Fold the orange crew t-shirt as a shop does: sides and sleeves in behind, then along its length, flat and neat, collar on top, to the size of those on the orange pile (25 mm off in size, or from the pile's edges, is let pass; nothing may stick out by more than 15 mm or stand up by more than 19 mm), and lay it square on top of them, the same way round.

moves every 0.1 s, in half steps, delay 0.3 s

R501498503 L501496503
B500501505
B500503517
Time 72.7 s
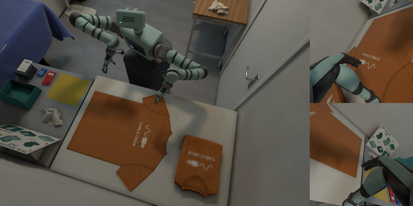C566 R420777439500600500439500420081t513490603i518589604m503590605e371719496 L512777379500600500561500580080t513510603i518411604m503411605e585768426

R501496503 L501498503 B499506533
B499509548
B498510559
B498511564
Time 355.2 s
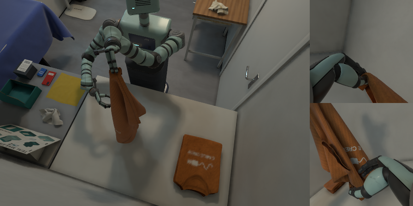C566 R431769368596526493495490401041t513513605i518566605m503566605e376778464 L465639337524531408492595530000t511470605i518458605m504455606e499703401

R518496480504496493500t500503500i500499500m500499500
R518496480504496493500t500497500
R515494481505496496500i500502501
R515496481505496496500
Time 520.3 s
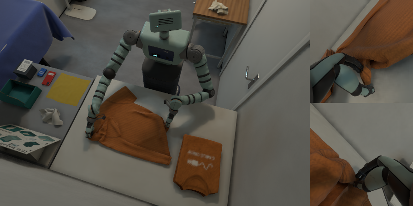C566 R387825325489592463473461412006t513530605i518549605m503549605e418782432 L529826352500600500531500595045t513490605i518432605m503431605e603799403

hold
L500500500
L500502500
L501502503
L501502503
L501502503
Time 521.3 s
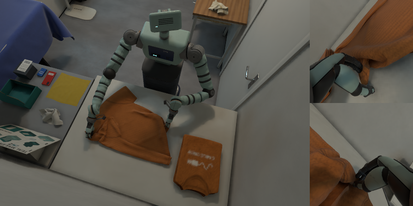C566 R387825325489592463472461412006t513530605i518549605m503549605e419781431 L529828352500600500531500595045t513490605i518432605m503431605e603799404

L502504501
hold
hold
Li500500501
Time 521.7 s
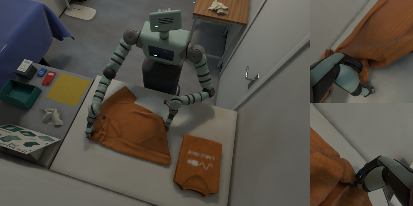C566 R387825325489592463472461412006t513530605i518549605m503549605e419781431 L528828352499600499531501595045t513490605i518431605m503431605e603800404

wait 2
Lt500495500i500505500m500505500
L502502501
Lt500495500m500505500
Lt500496500i500505500m500505500
Lt500496500i500505500m500505500
Lt500496500i500505500m500505500
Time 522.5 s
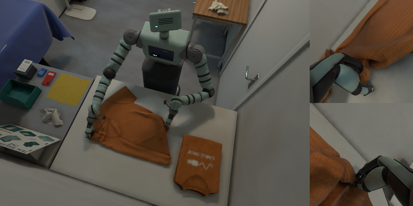C566 R387826325489592463472461412006t513530605i518549605m503549605e419781431 L528828352499600499531501595039t513486605i518434606m503436605e603800404

Lt500496500i500506500m500505500
Lt500495500i500506500m500505500
Lt500495500i500506500m500505500
Lt500495500i500506500m500505500
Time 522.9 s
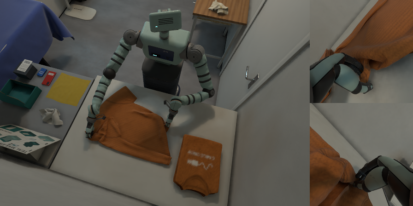C566 R387825325489592463472461412006t513530605i518549605m503549605e419781431 L528828352499600499531501595030t513482605i518437606m503441605e603800404

Lt500495500i500506500m500505500
Lt500495500i500507500m500505500
Lt500495500i500507500m500505500
Lt500495500i500507500m500505500
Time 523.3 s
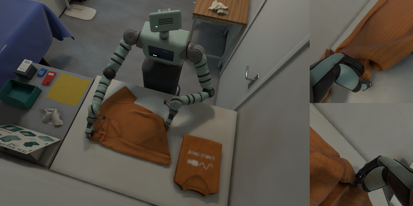C566 R387825325489592463472461412006t513530605i518549605m503549605e419781431 L528828352499600499531501595019t513477605i518442606m503447605e603799404

Lt500494500i500508500m500505500
Lt500494499i500508499m500506499
Lt500494500i500503499m500506500
Lt499493500m500506500
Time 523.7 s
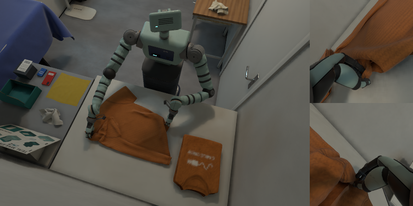C566 R387825325489592463472461412006t513530605i518549605m503549605e419781431 L528828352499600499531501595008t513472605i518448606m503453606e603799404

L501502503m500506499
Lt500491497i500507498m500504498
Lt501480492i499515496m501508496
Lt503471486i498521492m502511493
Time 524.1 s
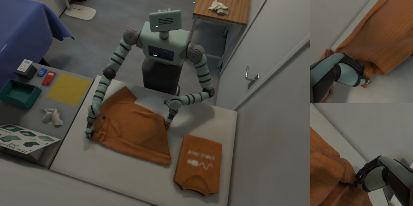C566 R387825325489592463472461412006t513530605i518549605m503549605e419781431 L528828352499600500531501595002t513469606i518450606m503457607e603799404

Lt503469484i498520491m502512493
L501504503i498519491
Lt503470485
L502502504
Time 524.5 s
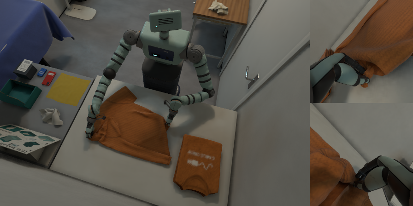C566 R387825325489592463472461412006t513530605i518549605m503549605e419781431 L528828352499600500531500595000t513468606i518454606m502458606e603799404

hold
L502504501
hold
hold
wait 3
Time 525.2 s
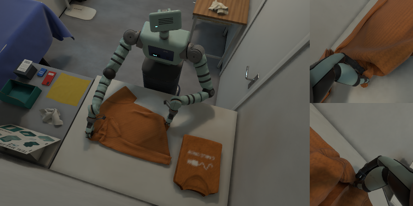C566 R387825325489592463472461412006t513530605i518549605m503549605e419781431 L528828352499600500531500595000t512467605i517454606m502459606e603799404

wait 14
R502498501
R502500501
R502502501 L502502501
hold
R503498502
hold
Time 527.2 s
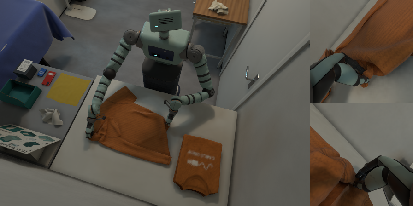C566 R387826325489592463472461412006t513530605i518549605m503549605e419781431 L528828352499600500531500595000t512467605i517454606m502459606e603799404

hold
R501498503
hold
R501498503500502500500
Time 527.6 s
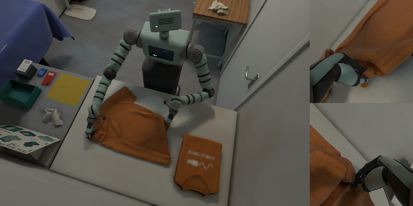C566 R387827325489592463472461412006t513530605i518549605m503549605e420781430 L528828352499600500531500595000t512467605i517454606m502459606e603799404

R495498504499502502500
R492498507497502501500
R491498508497504501500
R489498507497504501500
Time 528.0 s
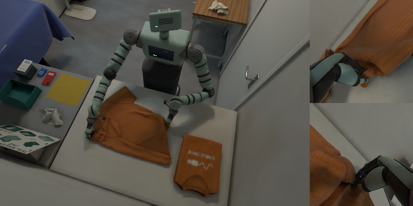C566 R387827325488592463472461412006t513530605i518549605m503549605e420780430 L528828352499600500531500595000t512467605i517454606m502459606e603799404

R490496506497502501500
R490496506497502501500
R489498507497504501500
R491498508
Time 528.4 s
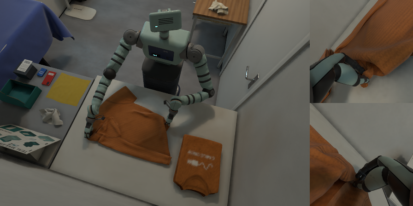C566 R384827325487591461470459414006t513530605i518549605m503549605e420780430 L528828352499600500531500595000t512467605i517454606m502459606e603799404

R492498507498502503500
R490498506496502502500t500499500
R491498508497502501500
R491498508497504501500
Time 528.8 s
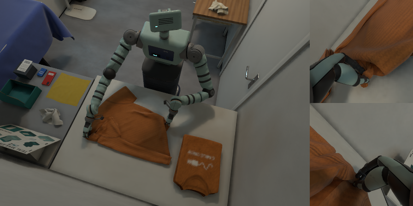C566 R381827326486590460469457415006t513531605i518549605m503549605e419780430 L528828352499600500531500595000t512467605i517454606m502459606e603799404

R491498508t499498500
R492498507499502502500
R490498506497504501500
R490498506497504501500t499497500
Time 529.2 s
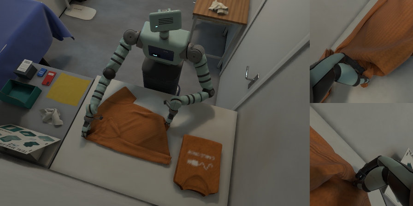C566 R378828327484589458467455417005t513531604i518549605m503549605e419780431 L528828352499600500531500595000t512467605i517454606m502459606e603799404

R491498508
R491500508498502503500t498497501
R491500508496504502500
R493498508t499500500i500497499m500498499
